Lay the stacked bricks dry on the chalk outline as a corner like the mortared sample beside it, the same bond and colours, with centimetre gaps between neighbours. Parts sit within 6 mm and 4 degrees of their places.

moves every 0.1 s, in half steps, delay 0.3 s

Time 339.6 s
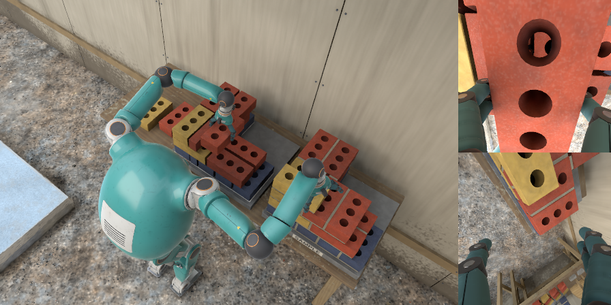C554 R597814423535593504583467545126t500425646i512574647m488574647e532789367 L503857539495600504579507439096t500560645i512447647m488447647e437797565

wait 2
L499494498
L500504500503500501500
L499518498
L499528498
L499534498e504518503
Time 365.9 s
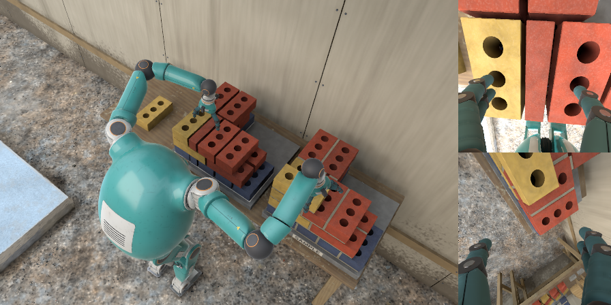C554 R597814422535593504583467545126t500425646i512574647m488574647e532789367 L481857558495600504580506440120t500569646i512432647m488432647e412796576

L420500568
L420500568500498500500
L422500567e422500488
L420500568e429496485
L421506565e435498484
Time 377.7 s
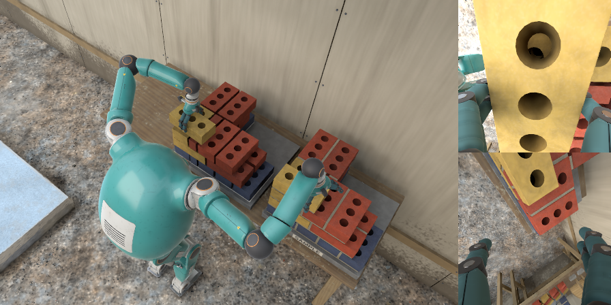C554 R597814423535593504583467545126t500425646i512574647m488574647e532790367 L466855548495600495564506577096t500560646i512447647m488447647e399791576

hold
L500486500502500499500
L500486500
hold
L499492498
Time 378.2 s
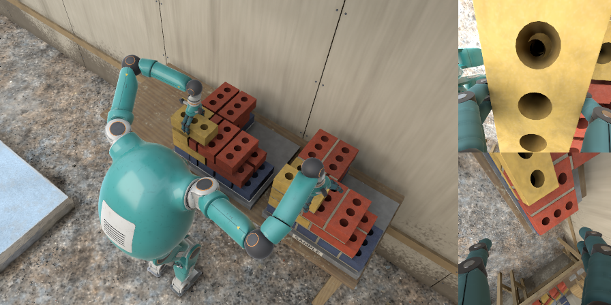C554 R597814423535593504583467545126t500425646i512574647m488574647e532790367 L468856547496600494561507579096t500560646i512447647m488447647e401791576

L498502496499500498500
L497512495
L496514497499502498500
L499506498
L500494500
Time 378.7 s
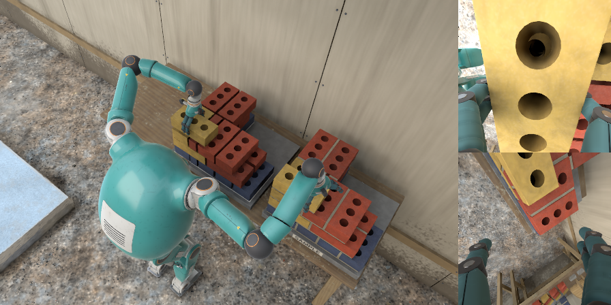C554 R597814423535593504583467545126t500425646i512574647m488574647e532790367 L468857547496600495561507579096t500560646i512447647m488447647e401792576

hold
hold
L499500498t500480501i500516500m500516500
Lt500501500i500500501m500500501
Lt500502500i500499500m500499500
L499500498t500502500i500497500m500497500
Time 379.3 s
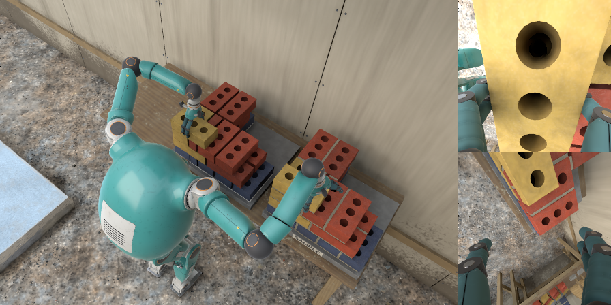C554 R597814423535593504583467545126t500425646i512574647m488574647e532790367 L467861547497600494562507578096t500560646i512447647m488447647e401794577

Lt500502500i500497500m500497500
Lt500505500i500492500m500492500
Lt500513499i500485500m500485500
Lt500509501i500484500m500484500
hold
Lt500501500
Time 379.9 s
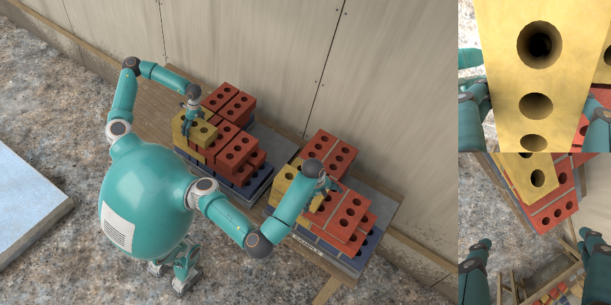C554 R597814422535593504583467545126t500425646i512574647m488574647e532790367 L468861547497600494562507578106t500565645i512442647m488442647e401794577

Lm500499500
hold
hold
hold
L500496500
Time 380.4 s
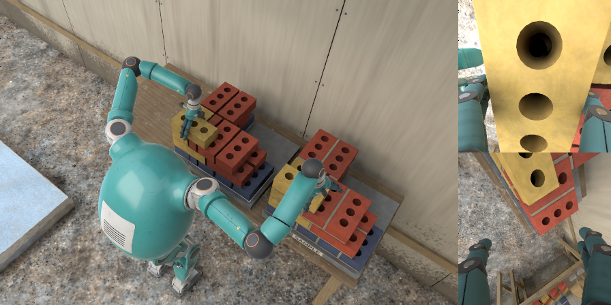C554 R597814422535593504583467545126t500425646i512574647m488574647e532790367 L467861547497600494562506578126t500575645i512426647m488426647e400794577

L500488500
L499470503
L496448505
L486430512502498499500
L469424523504498498500e456464489
L456424532505500497500e441466485
L448426538505500497500e434472485
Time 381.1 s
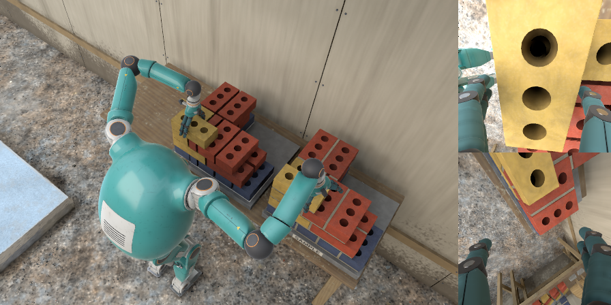C554 R597814422535593504583467545126t500425646i512574647m488574647e532790367 L467855547497600494562506578126t500575645i512426647m488426647e399791576

L449432537505500497500
L460428532505500497500
L471444522504500498500
L486466512
L496484505
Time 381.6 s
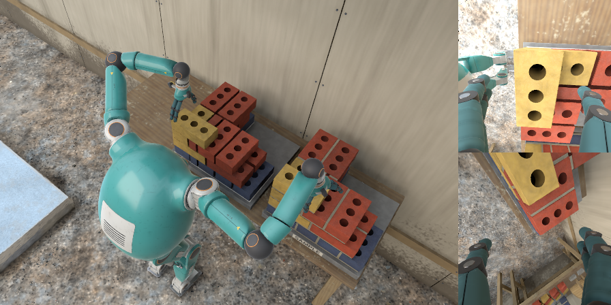C554 R597814422536593504583467545126t500425646i512574647m488574647e532790367 L455835556500600499562501579126t500575645i512426647m488426647e383784572

hold
hold
hold
hold
hold
